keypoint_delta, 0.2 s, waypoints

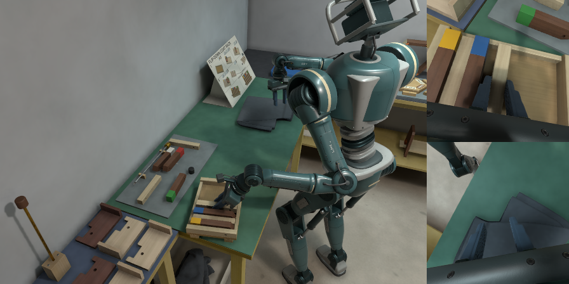R 304 848 1429, 7 98 -18, -93 0 -37, 40. L -18 935 844, -61 78 11, 17 0 98, 24. Base. Camera 989, -2 60 80, 100 3 0

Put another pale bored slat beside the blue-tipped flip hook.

R500500500 L501502500495501476503501523 B500500500
